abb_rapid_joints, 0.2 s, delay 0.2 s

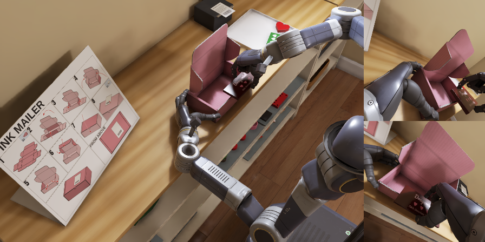R joints 32 70 -83 110 38 -92 71, 480 -74 895, 0 0 -100, 100 -1 0, 36, tips 15 13 124, 15 82 125, 6 45 62, -10 43 56, -22 41 51. L joints 45 23 -50 76 96 -53 -3, 548 65 851, -4 -97 -22, -100 6 -6, 96, tips 15 23 118, 22 -114 120, 4 -112 122, -12 -110 120, -29 -106 101. Torso joints 513. Base. Camera 87 763 1816, 38 -49 -79, -78 -63 1
T_ROB_R: MoveAbsJ [31.6,70.5,-83.1,110.2,37.9,-92.0,71.2], vmax, fine, tool0;
T_ROB_R: g_MoveTo 36.1;
T_ROB_R: Set_thumb [15.3,12.8,124.4];
T_ROB_R: Set_index [14.6,82.5,125.4];
T_ROB_R: Set_middle [6.1,45.4,62.4];
T_ROB_R: Set_ring [-10.0,43.4,55.6];
T_ROB_R: Set_little [-21.8,41.3,51.2];
T_ROB_L: MoveAbsJ [45.0,23.1,-49.5,75.7,96.2,-53.4,-2.9], vmax, fine, tool0;
T_ROB_L: g_MoveTo 96.0;
T_ROB_L: Set_thumb [15.3,22.7,117.7];
T_ROB_L: Set_index [21.5,-113.9,119.6];
T_ROB_L: Set_middle [4.3,-111.7,121.5];
T_ROB_L: Set_ring [-12.1,-109.9,120.2];
T_ROB_L: Set_little [-28.5,-106.0,100.9];
Set_torso [513.2];
Set_base [0.0,0.0,0.0];

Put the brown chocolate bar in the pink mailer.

T_ROB_R: MoveAbsJ [22.5,71.5,-81.8,94.7,37.5,-85.4,68.3], vmax, fine, tool0;
T_ROB_R: g_MoveTo 21.1;
T_ROB_R: Set_thumb [16.0,27.2,122.6];
T_ROB_R: Set_index [16.1,67.7,123.4];
T_ROB_R: Set_middle [6.2,45.4,62.4];
T_ROB_R: Set_ring [-10.1,43.7,55.3];
T_ROB_R: Set_little [-21.4,41.4,51.4];
T_ROB_L: MoveAbsJ [45.0,23.0,-49.6,75.8,96.1,-53.3,-2.7], vmax, fine, tool0;
T_ROB_L: Set_thumb [14.0,13.8,119.6];
T_ROB_L: Set_index [21.5,-104.9,122.6];
T_ROB_L: Set_middle [3.9,-110.0,122.1];
T_ROB_L: Set_ring [-12.1,-102.9,122.2];
T_ROB_L: Set_little [-28.5,-105.9,101.0];
